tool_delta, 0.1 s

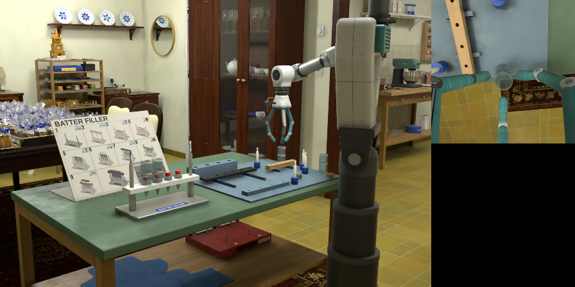R 291 394 2121, 0 100 0, -8 0 100, 46, tips 0 -29 199, 26 15 199, -25 15 200. Base. Camera 507, 0 19 98, 100 0 0

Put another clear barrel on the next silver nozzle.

R500501504500500500499t500500500i500500500m500500500 B500500500
